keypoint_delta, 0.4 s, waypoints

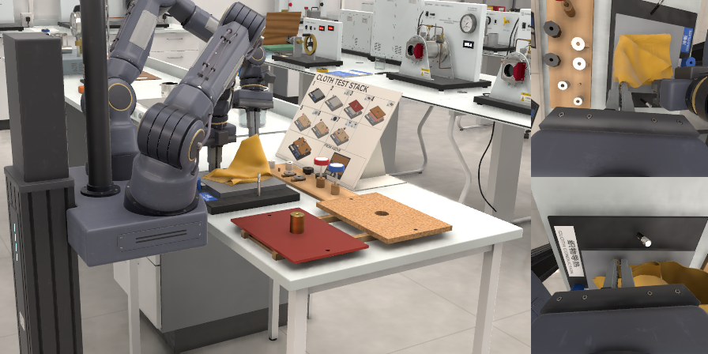R -129 544 1911, -1 100 1, 82 0 57, 6. L -22 459 1976, 6 93 -36, -86 -14 -49, 2. Base. Camera 593, 1 28 96, 100 -2 0

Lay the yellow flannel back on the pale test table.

R502494499505500500497500494 L500500500504501503496500498 B500500500
